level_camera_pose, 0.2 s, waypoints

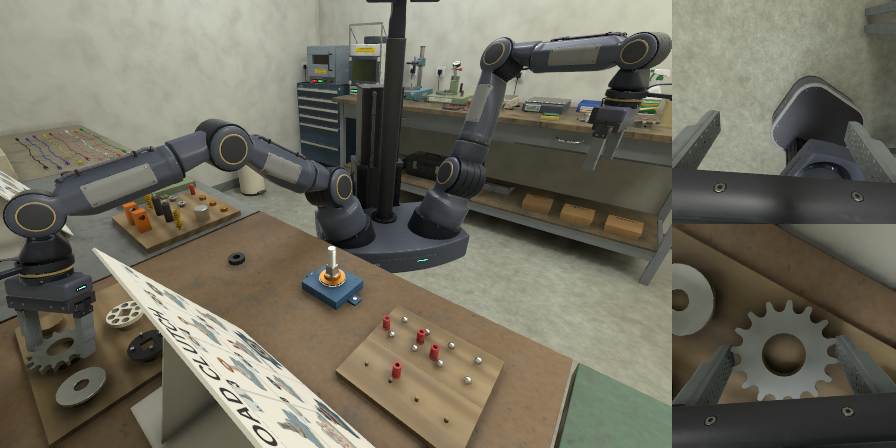R -464 427 357, -4 95 -30, -99 1 14, 89. L 619 242 723, 0 100 0, -79 0 -61, 110. Base. Camera 464, -1 49 87, 100 1 0
R384607339496595470401501514089 L655561431500600500421500439110 B500500500

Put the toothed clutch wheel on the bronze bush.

R388600341496595470401500514082 L655560431500600500421500439110
